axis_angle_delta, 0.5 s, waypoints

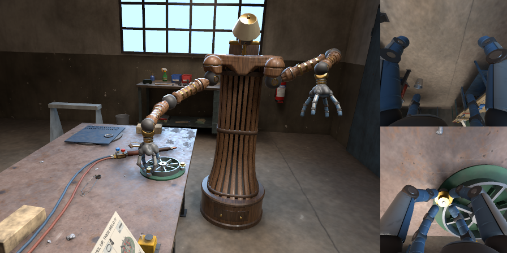R 822 -542 813, 0 0 -100, -78 63 0, 43, tips 0 -31 179, 32 0 179, 0 31 179, -31 0 179. L 550 480 1163, 32 4 -95, -75 62 -23, 195, tips 0 110 179, 110 0 179, 0 -110 179, -110 0 179. Base. Camera 2240 -68 1571, -94 -15 -31, -16 99 3

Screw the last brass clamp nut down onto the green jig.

right position: 0.0 0.0 0.2; rotation: 0.01 -0.01 1.00 21.3; gripper: 2.7; thumb: 0.0 0.9 0.0; index: -0.8 0.0 0.0; middle: 0.0 -0.9 0.0; ring: 0.9 0.0 0.0
left position: 0.0 0.0 0.0; rotation: 0.85 0.53 0.05 0.1
base: 0.0 0.0 0.0
